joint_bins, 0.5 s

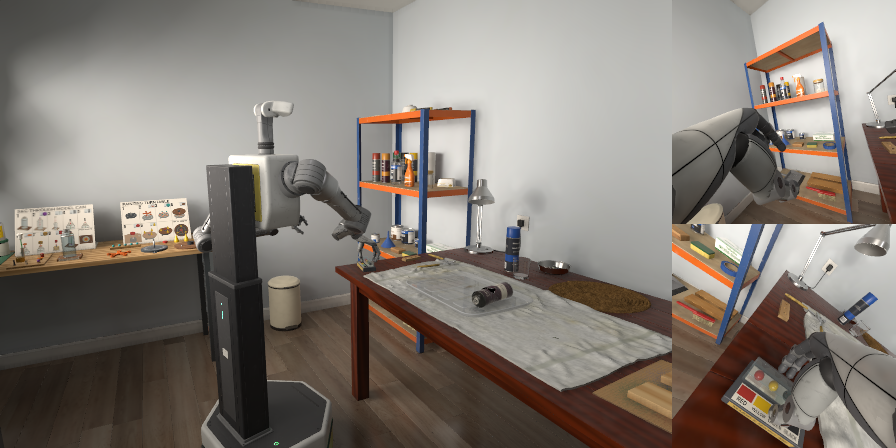R joints 60 0 -80 55 24 -78 104, 693 96 46, 0 -1 -100, 91 -41 0, 50, tips 13 18 134, 25 84 136, 7 84 135, -12 84 132. L joints -23 32 -3 127 -9 -29 67, 499 402 202, 66 -24 -71, -73 -42 -54, 31, tips 13 -18 134, 16 -84 135, 7 -47 80, -11 -43 71. Torso joints 792. Base. Camera -811 -1486 660, 62 76 -19, 77 -63 -2

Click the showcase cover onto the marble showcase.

134 138 139 156 130 106 125 140 127 126 128 128 131 128 128 130 128 129 130 128 128 128 128 128 128 128 128 76 128 128 128 128 128 128 128 128 128 128 128 128 128 128 128 128
